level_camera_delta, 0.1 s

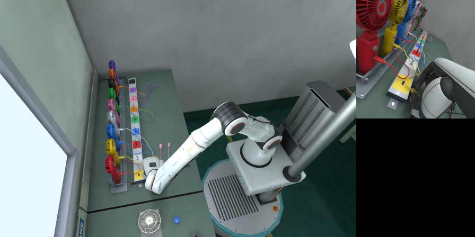R -180 1115 514, -16 99 4, -13 -6 99, 0, tips 25 50 155, 26 82 156, 9 62 96, -14 59 86, -30 57 78. Base. Camera 1137, -1 77 64, 100 1 0

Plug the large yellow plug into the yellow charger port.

R498504499500500500499t500502499i500498499m500500500r500500500l501500500 B500500500
